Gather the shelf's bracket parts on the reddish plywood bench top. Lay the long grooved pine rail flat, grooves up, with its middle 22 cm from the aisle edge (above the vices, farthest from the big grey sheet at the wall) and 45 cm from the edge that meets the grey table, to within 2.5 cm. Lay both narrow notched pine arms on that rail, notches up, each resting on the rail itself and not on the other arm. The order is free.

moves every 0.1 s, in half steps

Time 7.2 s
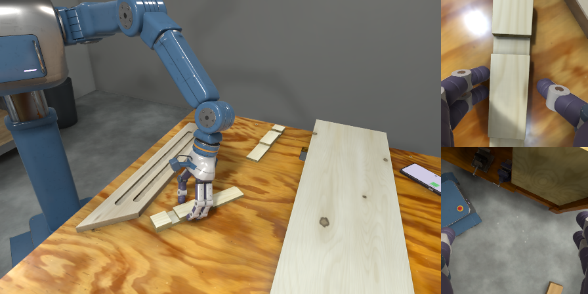C533 R323580326540591499510494401126t500425646i512574647m488574647e246507391 L482627386474594478446505584051t500533646i512466647m488464647e448527451

Lt500488500i500512500m500512500
Lt500488500i500512500m500512500
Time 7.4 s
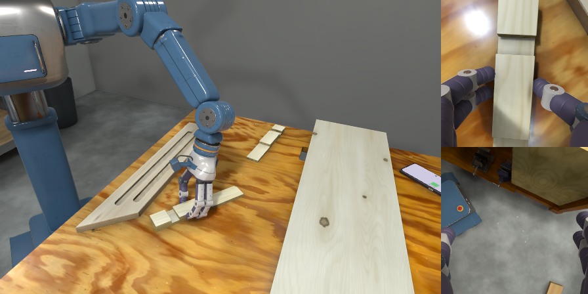C533 R323580326540592499510494401126t500425646i512574647m488574647e246507391 L483627385474594478446505584038t500527646i512472647m488470647e448527451

Lt500500499i500501500m500512500
Lt500497499i500503499m500501500
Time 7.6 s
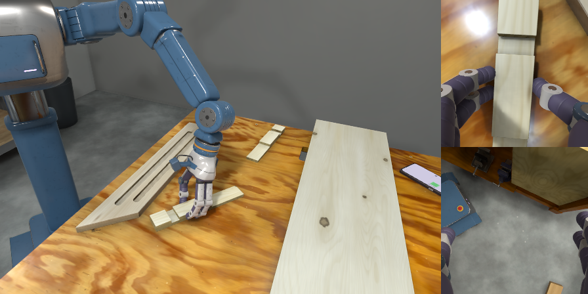C533 R323579326540592499510494401126t500425646i512574647m488574647e246507391 L483627385474594478446505584038t500528646i512472648m488473647e448527452

Lt500492498i500506498m500503499
Lt500485496i500509497m500505498
